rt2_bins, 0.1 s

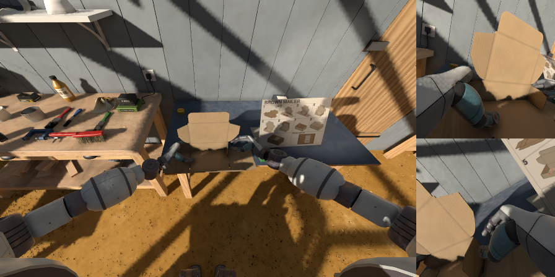R 675 -156 849, 13 91 -39, 99 -14 1, 27, tips 22 34 153, 29 82 155, 6 82 154. L 635 103 823, 23 -78 -59, -95 -4 -31, 68, tips 34 -18 153, 30 -110 154, 6 -104 154. Base. Head 0 49. Camera 141 0 1517, 66 0 -75, 0 -100 0

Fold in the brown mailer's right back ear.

0 120 114 130 126 126 133 196 128 128 128 128 128 128 128 128 128 128 128 128 128 128 128 94 128 128 128 128 128 128 128 128 128 128 128 128 128 128
